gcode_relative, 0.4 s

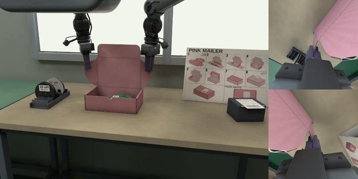R 539 -153 1037, 4 7 -100, 89 -45 0, 7. L 535 163 1037, 4 -8 -100, -88 -48 0, 7. Base. Camera -644 -338 1285, 94 20 -28, 21 -98 0

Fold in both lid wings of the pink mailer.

T1 G91 G1 X-18.6 Y17.3 Z0.2 A-0.2 B0.0 C-30.1 S0.2
T2 G91 G1 X-18.3 Y-17.7 Z0.2 A0.1 B-0.5 C29.7 S0.2
